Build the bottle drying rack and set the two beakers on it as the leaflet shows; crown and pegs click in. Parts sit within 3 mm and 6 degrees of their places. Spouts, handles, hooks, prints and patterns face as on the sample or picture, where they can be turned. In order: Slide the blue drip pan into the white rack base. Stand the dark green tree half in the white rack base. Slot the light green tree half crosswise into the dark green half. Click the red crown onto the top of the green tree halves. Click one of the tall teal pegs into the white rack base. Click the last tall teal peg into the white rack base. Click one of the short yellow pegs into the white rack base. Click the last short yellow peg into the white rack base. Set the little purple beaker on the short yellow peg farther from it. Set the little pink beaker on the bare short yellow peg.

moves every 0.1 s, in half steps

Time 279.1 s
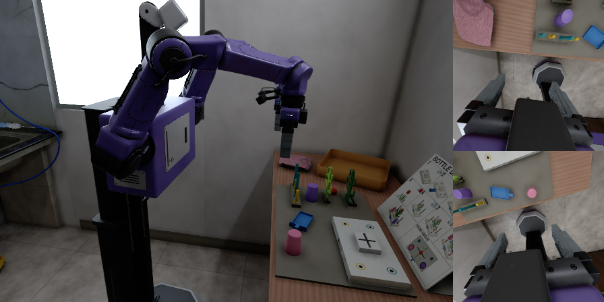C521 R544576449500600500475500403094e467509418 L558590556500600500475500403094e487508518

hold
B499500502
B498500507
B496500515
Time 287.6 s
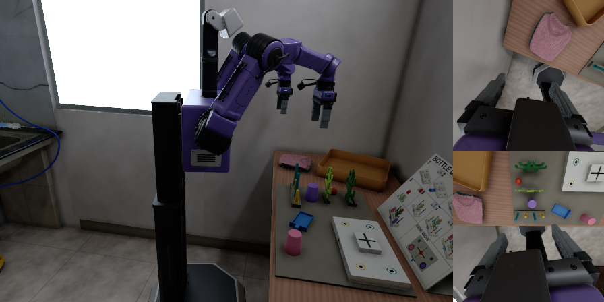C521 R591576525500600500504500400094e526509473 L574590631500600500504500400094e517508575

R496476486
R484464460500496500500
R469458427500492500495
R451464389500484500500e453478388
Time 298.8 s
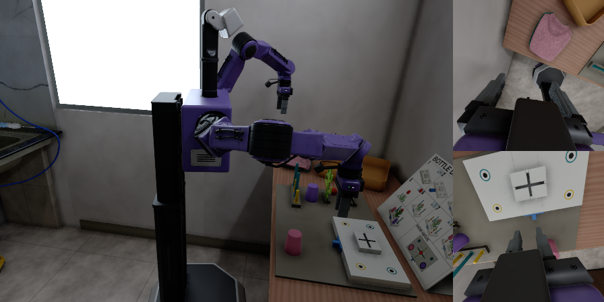C521 R594625449500600500484500401036e525553404 L574590631500600500504500400094e517508575

R551384596
R564408616500500500504
R573430634e587446608
R580456648500500500500e595464624
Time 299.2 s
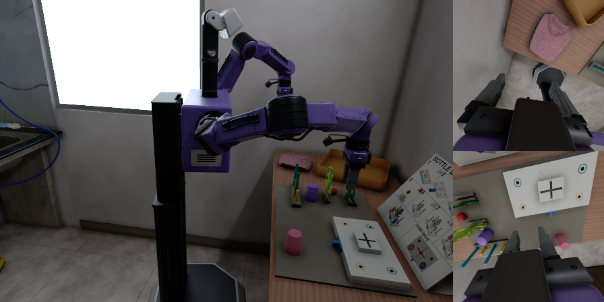C521 R604610467500600500484500401040e535542417 L574590631500600500504500400094e517508575

R584474658e597482637
R587490663e591498646
R588498664e586516657
R585504659502500499503e574532660
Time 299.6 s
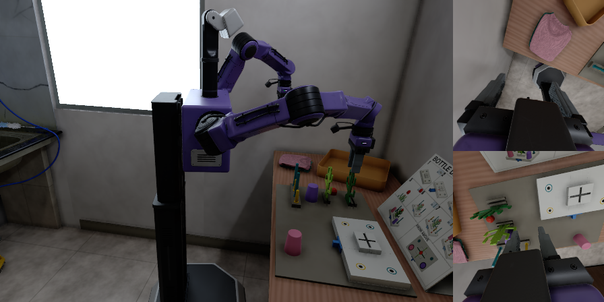C521 R618608492499600499484499401040e550540440 L574590631500600500504500400094e517508575

R579510649e561546659
R567520628e546556644
R554532601
R538540569
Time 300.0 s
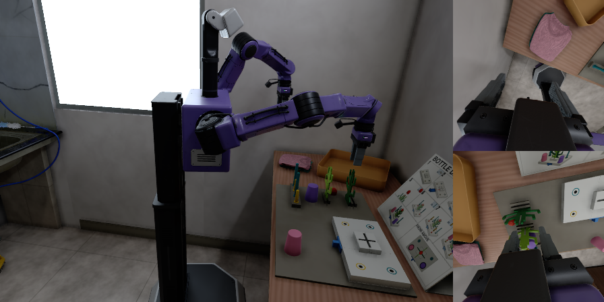C521 R628611512499600500484500401043e559548463 L574590631500600500504500400094e517508575

R524540540
R512530518
R506518506
R503508501
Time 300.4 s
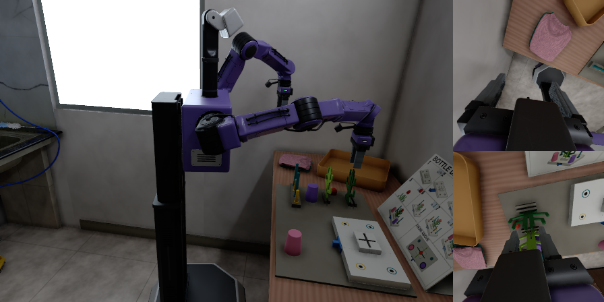C521 R630615516499600500484500401043e560553470 L574590631500600500504500400094e517508575

hold
hold
hold
hold
R500508500499500498496
